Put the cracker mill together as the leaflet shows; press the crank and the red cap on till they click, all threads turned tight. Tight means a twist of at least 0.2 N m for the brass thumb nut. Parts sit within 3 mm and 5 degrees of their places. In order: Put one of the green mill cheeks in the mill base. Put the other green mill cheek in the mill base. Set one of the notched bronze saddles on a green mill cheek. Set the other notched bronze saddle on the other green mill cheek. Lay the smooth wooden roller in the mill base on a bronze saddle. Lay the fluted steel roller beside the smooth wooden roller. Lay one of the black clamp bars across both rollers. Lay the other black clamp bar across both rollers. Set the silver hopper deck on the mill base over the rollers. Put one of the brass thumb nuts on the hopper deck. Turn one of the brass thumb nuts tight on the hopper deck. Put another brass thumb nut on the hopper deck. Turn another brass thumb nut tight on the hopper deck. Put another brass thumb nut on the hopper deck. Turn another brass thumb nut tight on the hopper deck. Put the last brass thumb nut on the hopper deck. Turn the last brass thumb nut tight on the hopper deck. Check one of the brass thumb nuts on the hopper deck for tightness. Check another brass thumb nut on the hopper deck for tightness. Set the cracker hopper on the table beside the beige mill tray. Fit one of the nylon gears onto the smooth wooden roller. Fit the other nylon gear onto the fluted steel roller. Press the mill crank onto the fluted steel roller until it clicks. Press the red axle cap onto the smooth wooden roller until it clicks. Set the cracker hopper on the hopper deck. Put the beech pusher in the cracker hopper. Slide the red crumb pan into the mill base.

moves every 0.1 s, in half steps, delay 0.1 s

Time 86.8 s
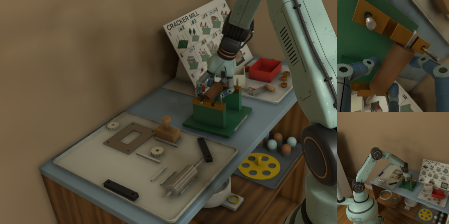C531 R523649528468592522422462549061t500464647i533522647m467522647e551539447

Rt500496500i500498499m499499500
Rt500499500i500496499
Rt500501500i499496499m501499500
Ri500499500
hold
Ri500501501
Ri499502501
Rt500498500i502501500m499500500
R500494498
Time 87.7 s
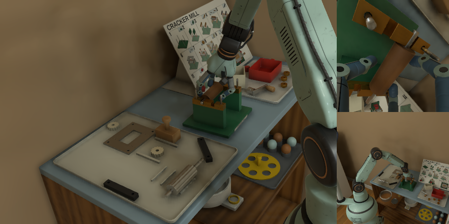C531 R523649528468592522422462549062t500461647i533521647m466521647e551539447

R502486498t500499500
R505476497
R503464492
R501450484498500500500
R496440473496502497500
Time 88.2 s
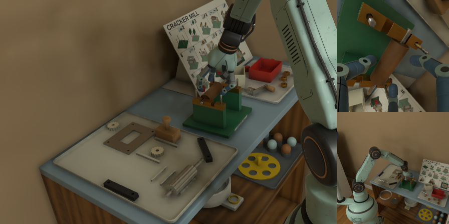C531 R523641526468592521422462549065t500460647i535521647m466521647e552535442

R487440455495502495500
R478446438495502493500
R469460422493502491500
R463474407490504488500
R458488398490504488500
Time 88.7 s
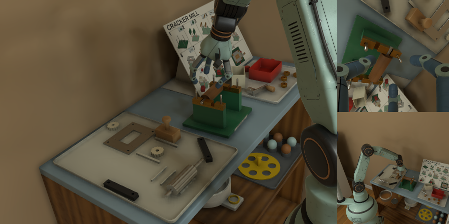C531 R517628507476596517421470553065t500460647i535521647m466521647e551526425

R457496393490504488500
R457498393490502488500
R457500391490502488500
R459500392488504488500
R457500391488504488500
